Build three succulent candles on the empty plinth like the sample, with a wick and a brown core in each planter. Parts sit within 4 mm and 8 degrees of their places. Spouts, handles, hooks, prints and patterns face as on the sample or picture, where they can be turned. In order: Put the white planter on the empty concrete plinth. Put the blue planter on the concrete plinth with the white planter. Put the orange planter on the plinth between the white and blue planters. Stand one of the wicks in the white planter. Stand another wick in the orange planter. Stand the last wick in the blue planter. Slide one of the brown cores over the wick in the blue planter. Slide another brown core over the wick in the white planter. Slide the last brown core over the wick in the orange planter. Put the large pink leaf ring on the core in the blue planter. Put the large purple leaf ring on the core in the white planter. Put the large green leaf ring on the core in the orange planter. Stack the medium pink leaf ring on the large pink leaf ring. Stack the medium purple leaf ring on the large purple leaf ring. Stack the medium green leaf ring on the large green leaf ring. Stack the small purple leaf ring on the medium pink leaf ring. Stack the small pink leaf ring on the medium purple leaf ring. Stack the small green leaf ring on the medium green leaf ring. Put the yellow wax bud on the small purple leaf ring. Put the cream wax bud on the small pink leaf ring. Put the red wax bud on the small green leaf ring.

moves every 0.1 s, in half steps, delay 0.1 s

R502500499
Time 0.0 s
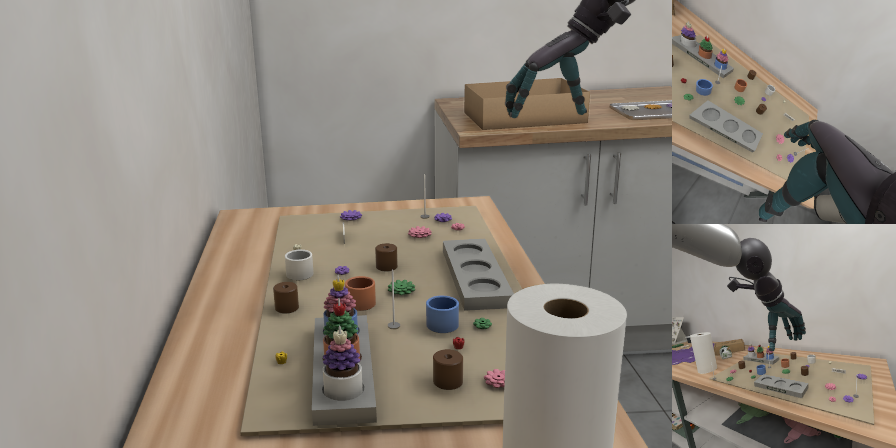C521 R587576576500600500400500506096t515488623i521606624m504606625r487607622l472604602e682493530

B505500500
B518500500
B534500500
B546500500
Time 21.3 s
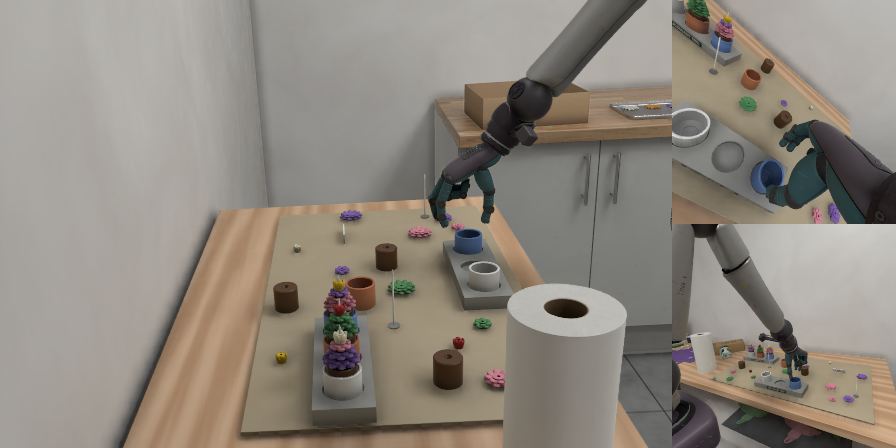C521 R548620565500600500400500499059t515510624i523584625m506584626r490541566l479539560e632501560

R396500419
R393506416
R392510412
R392512412
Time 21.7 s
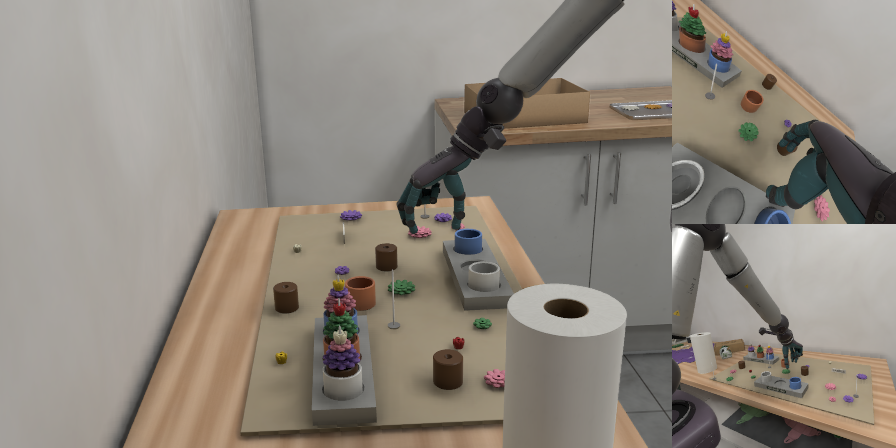C521 R532619553501600500400501499059t515510624i523584625m506584626r490541566l479539560e619503548

R392514412
R393516414
R397520414
R411524427
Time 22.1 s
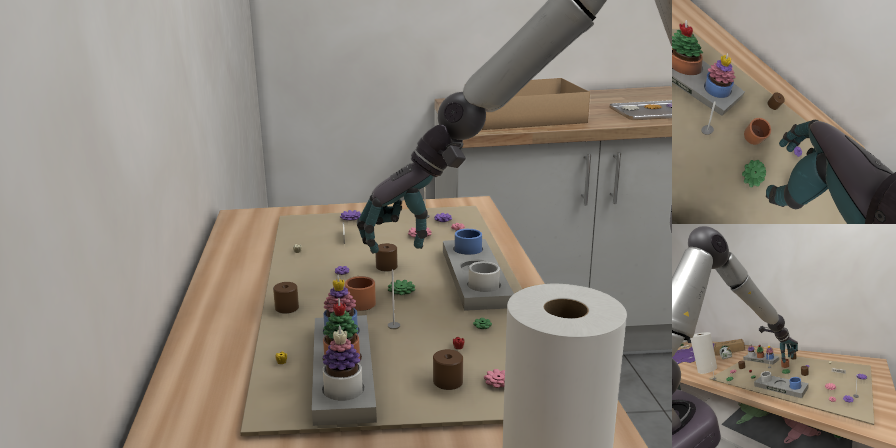C521 R514622539501600500400501499059t515510624i523584625m506584626r490541566l479539560e605509533

R435526445
R460522468
R479516485
R492508494
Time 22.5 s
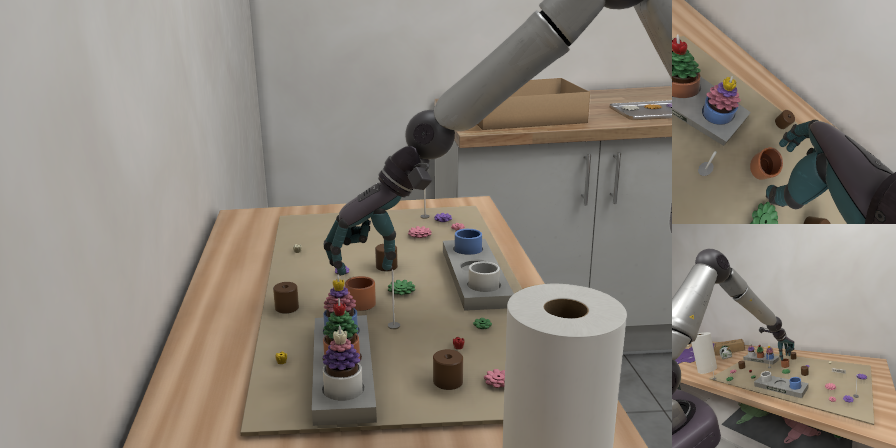C521 R502626528501600500400501499059t515510624i523584625m506584626r490541566l479539560e597517523

R498504499
hold
hold
hold
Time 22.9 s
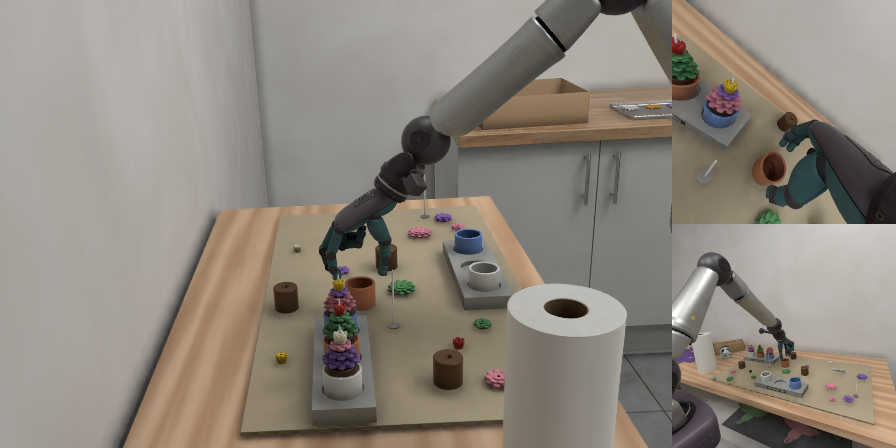C521 R501627527500600500400500499059t515510624i523584625m506584626r490541566l479539560e595518523

R502514501
R502528501t500505500i500495500m500495500
R502538501
R501536504t500505500i500495500m500495500
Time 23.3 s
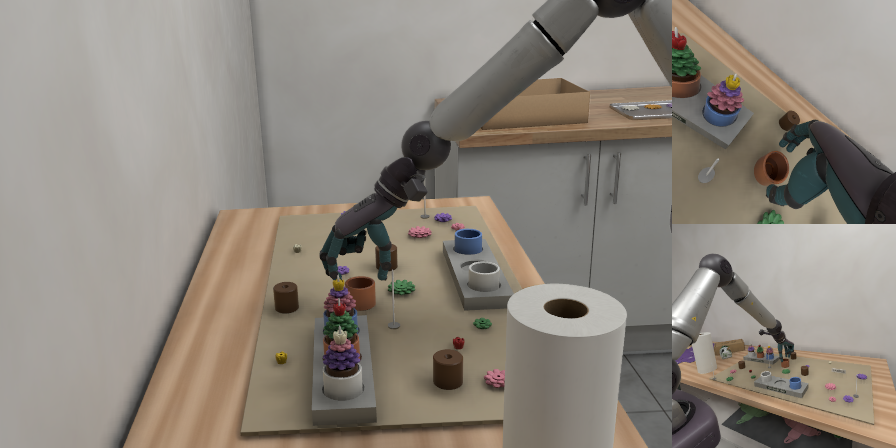C521 R500630527500600500400500499055t515512624i523581625m506582626r490541566l479539560e594519523

R502524501t500504500i500495500m500494500
Rt500504500i500495500m500494500
Rt500504500i500495500m500494500
Rt500501500i500499500m500499500
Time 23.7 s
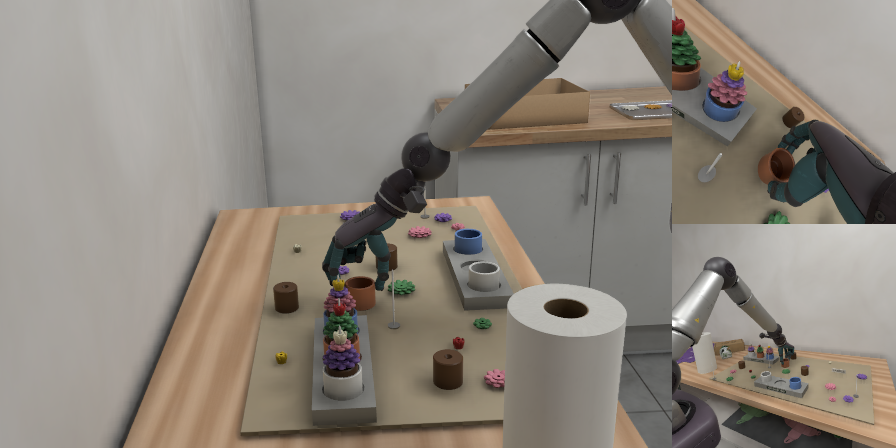C521 R500634527500600500400500499046t515515625i523576626m506576626r490541566l479539560e592521525

Rt501507499i500498500m500498499r500500498l500500499
Rt501512498i500496499m500495498r500500497l500500497
Rt501514498i500495499m500494498l501500497
Rt501514498i499493499m500492498r500500497
Rr500500497l501501497
Ri499493499
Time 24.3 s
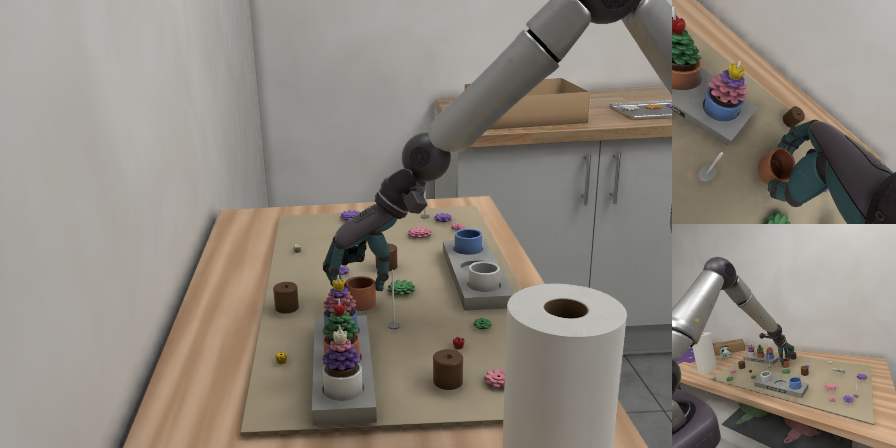C521 R501634527500600500400500499043t515517624i524575625m506575625r490540563l479539557e592521525

Rr500500497l500500498
Rr500500497l500500498
hold
R502500501r500501497l500501498
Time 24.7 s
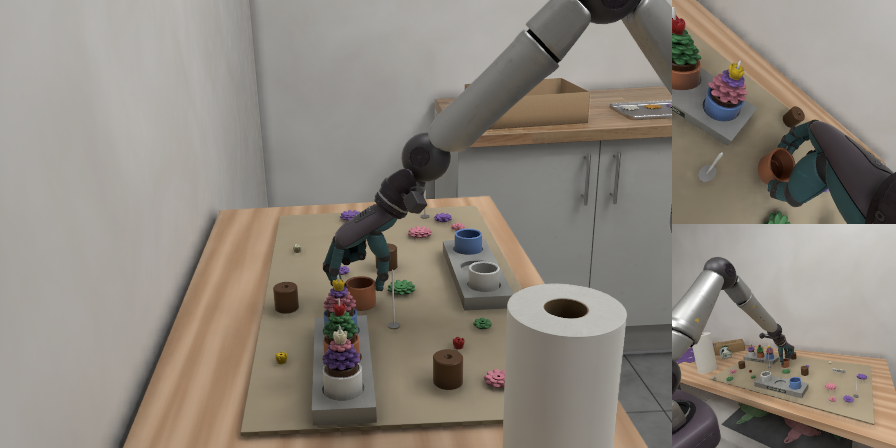C521 R500634527500600500400500499043t515517624i524575625m506575625r491540559l479540553e592521525

hold
hold
R501502502r499501499l500501499
hold
hold
Rr500501499
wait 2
R515482508
R533464514
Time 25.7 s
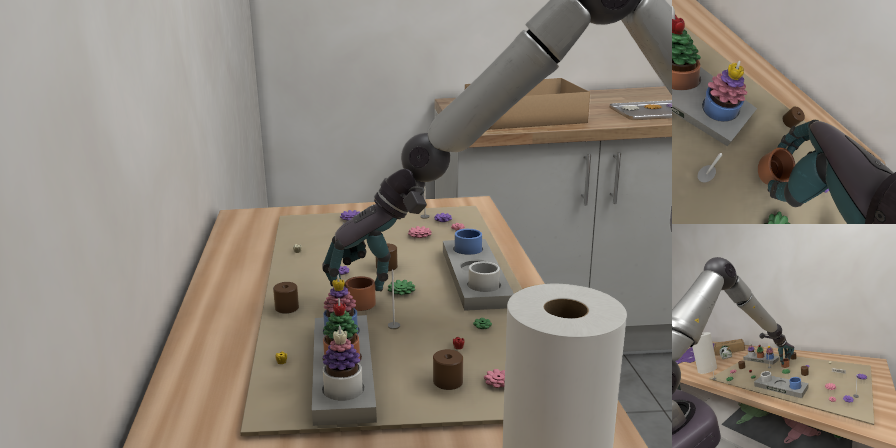C521 R500634527500600500400500499043t515516624i524575625m506575625r490542556l478541551e592522525

R566456527
R596460540
R622472549
R632478555
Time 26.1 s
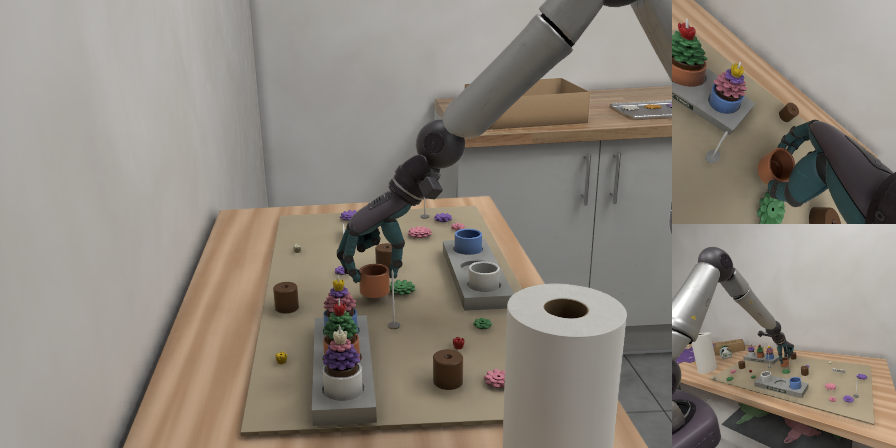C521 R509629531500600500400500499043t515516624i524575625m506575625r490543556l478541551e599515529

R636482556
R638486555
R638490555
R631494553
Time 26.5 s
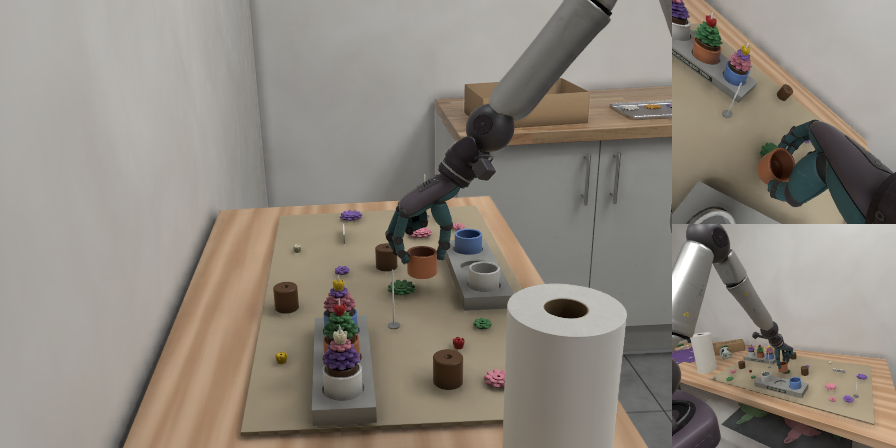C521 R530626540500600500400500499043t515516624i524575625m506575625r490543556l478541551e613505543

R607500543
R579504532
R549506520500500500500
R526504511
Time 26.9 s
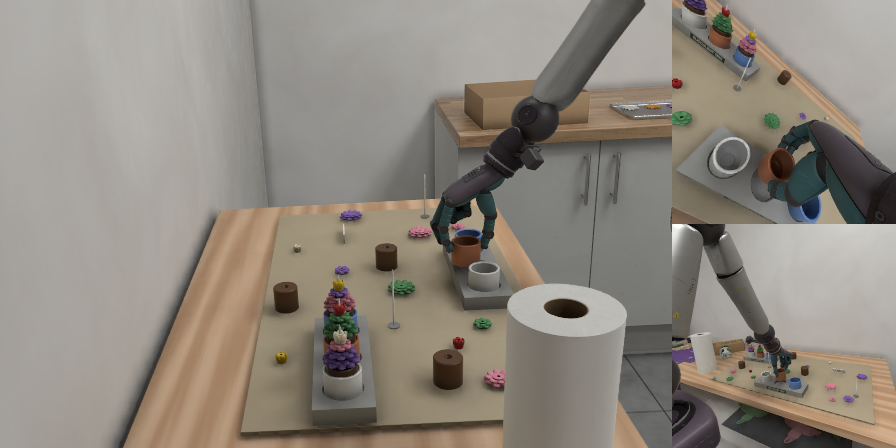C521 R548626547500600500400500499043t515516624i524575625m506575625r490543556l478541551e626502555

hold
hold
hold
hold
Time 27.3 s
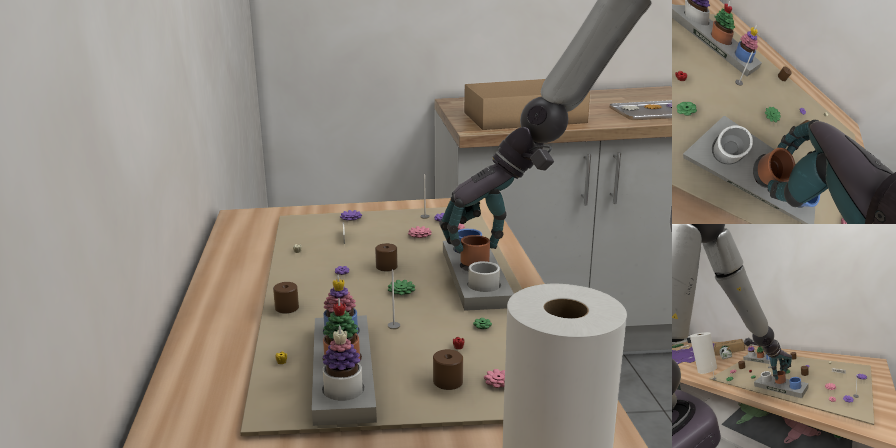C521 R551626548500600500400500499043t515516624i524575625m506575625r490543556l478541551e628502558

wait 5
R504496499
hold
hold
hold
hold
R502508499
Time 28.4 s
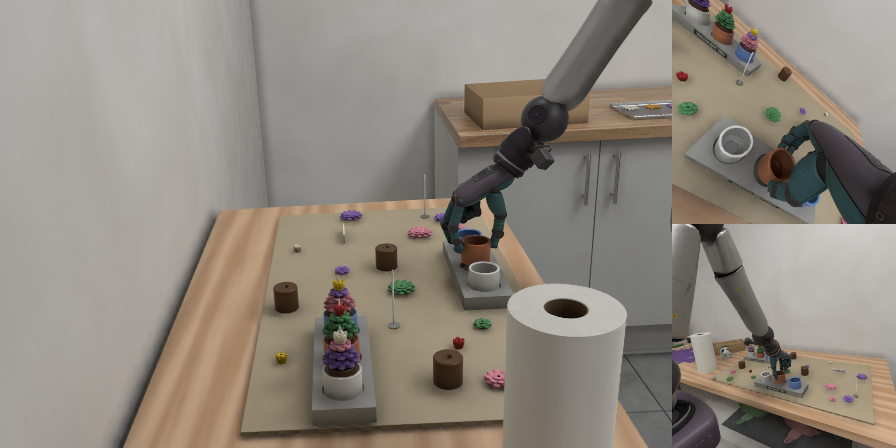C521 R552626548500600500400500499043t515516624i524575625m506575625r490543556l478541551e629502557

R502518499
R502524499
R502524499t500511498i499495499m500495499
Rt500504500i500498500m500498500
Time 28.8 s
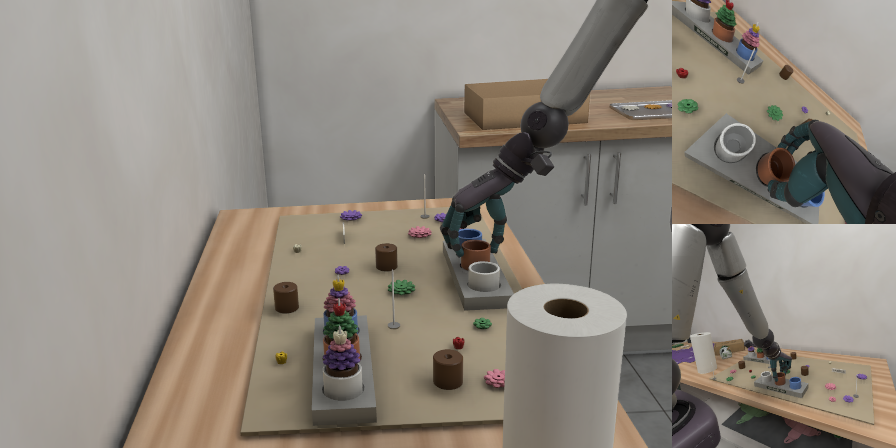C521 R551629548500600500400500499043t515516624i524575625m506575625r490543556l478541551e627503559

Rt500499500i500501500m500501500
Rt500497500i500503500m500503500
Rt500495500i500505500m500505500
Rt500495500i500506500m500507500r500500503l500500503
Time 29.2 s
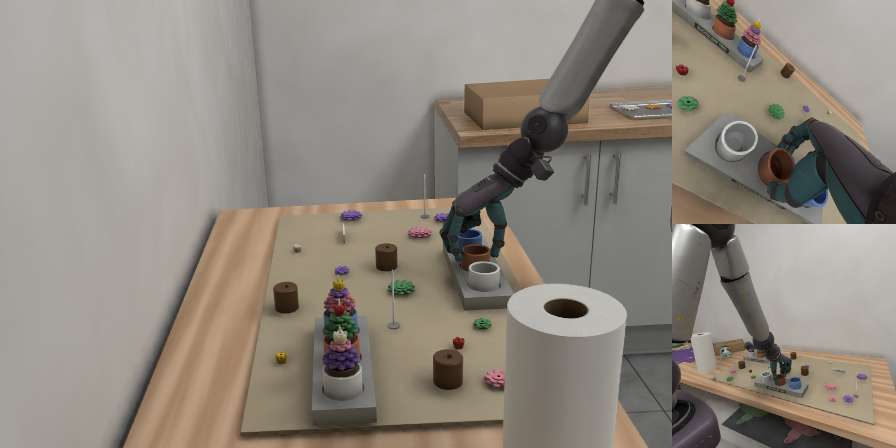C521 R552630548500600500400500499048t515514624i524577625m506577626r490543556l478541551e625504561

Rt500498500m500504500r500499504l500499503
Ri500502500r500498507l501498506
Rr500499504
Rr500500503l500500503
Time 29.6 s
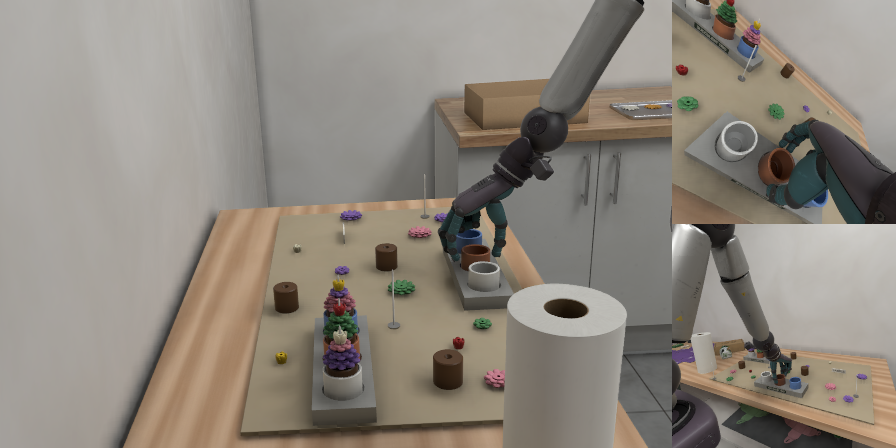C521 R551630548500600500400500499056t515511624i524582625m506582626r490541562l479540556e625504561

Rr500500502l500500502
Rr500499503l500500502
Rr500500502
Rr500500502
Rr500500501
R502490499
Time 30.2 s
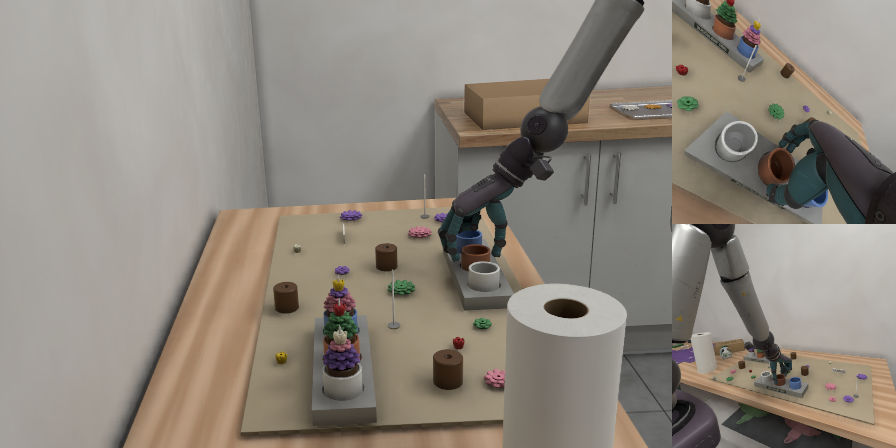C521 R551630548500600500400500499056t515511624i524582625m506582626r490541566l479539559e625504561

R502474499
R502462501
R502458501
R502464501
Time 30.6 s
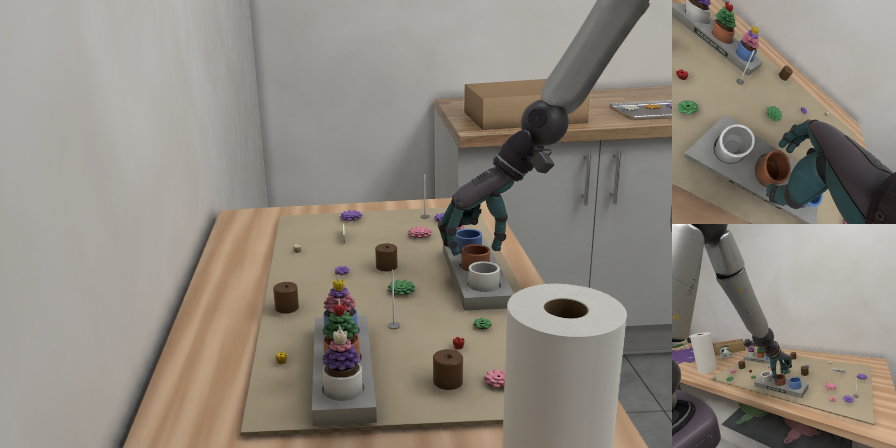C521 R551627548500600500400500499056t515511624i524582625m506582626r490540566l479539559e628502558

hold
hold
R502496499
hold
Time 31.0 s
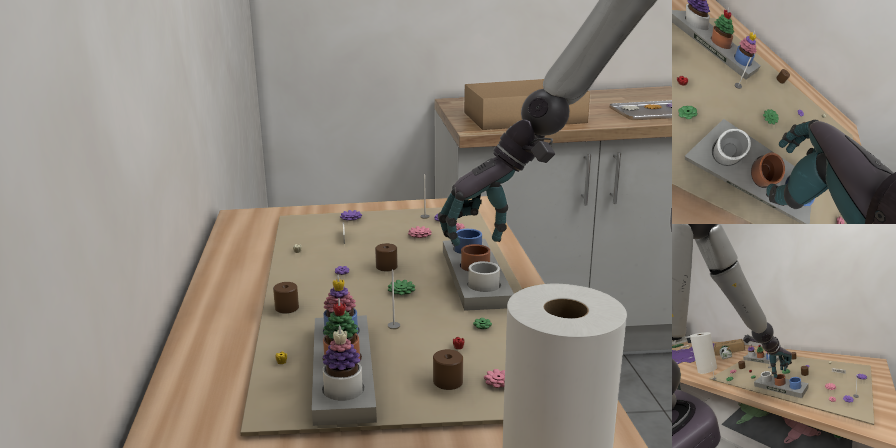C521 R551623548500600500400500499056t515511624i524582625m506582626r490540566l479539559e631500555

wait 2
Rt500498501i499504501m500495498
Rt500491501i496511501m499481489
Rt501483500i495515500m499468471
Rt500481498i494518497m500469458
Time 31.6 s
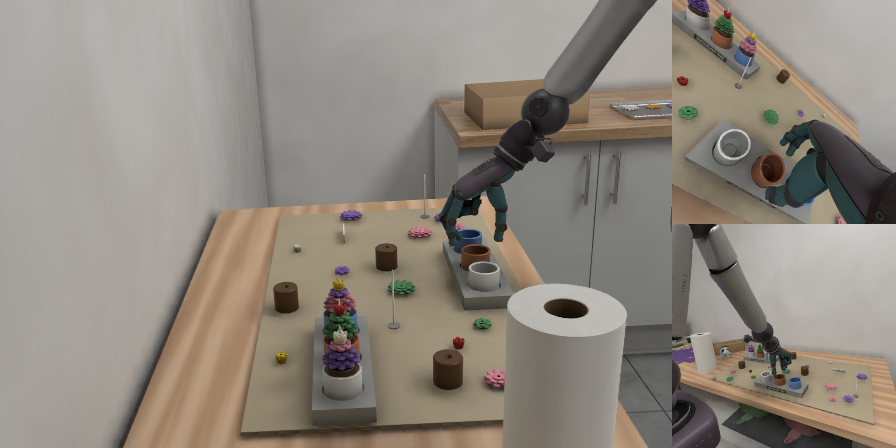C521 R551623548500600500400500499059t515505625i521590627m505568618r490540566l479539559e631500555

Rt500486497i495513497m501484465
Rm501494479
Rt500497499
Rm500499496
